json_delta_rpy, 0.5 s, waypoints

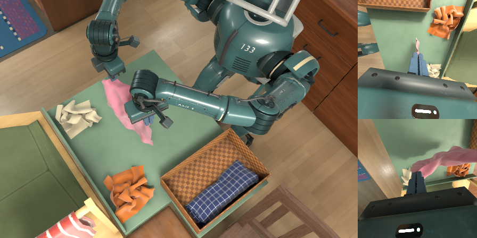R 520 -122 280, 0 0 -100, 0 100 0, 1. L 518 68 279, -1 0 -100, 99 -17 -1, 2. Base. Camera 734 437 1212, -28 -31 -91, -79 61 4

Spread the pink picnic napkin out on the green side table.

{"right": {"position": {"x": 0.0, "y": -5.7, "z": 0.0}, "grip": 0.00}, "left": {"position": {"x": 0.1, "y": 5.3, "z": -0.1}, "grip": 0.00}}
